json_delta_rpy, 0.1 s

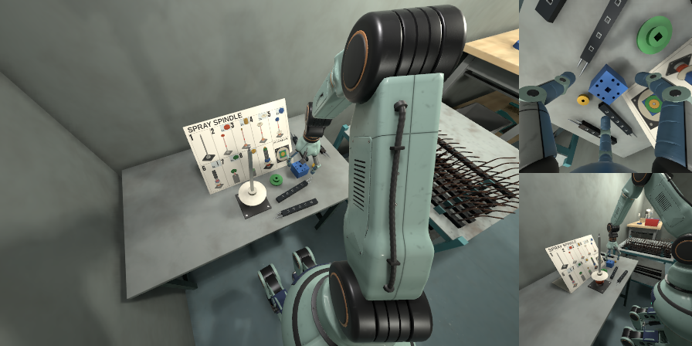R 404 -187 94, 0 0 -100, 97 23 0, 96, tips 0 -57 147, 48 28 147, -48 28 147. Base. Camera 42 180 729, 51 -23 -83, -41 -91 0

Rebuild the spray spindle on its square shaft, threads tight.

{"arm": {"position": {"x": -1.4, "y": -1.8, "z": -6.0}, "rotation": {"roll": -0.1, "pitch": -0.1, "yaw": -2.1}}}
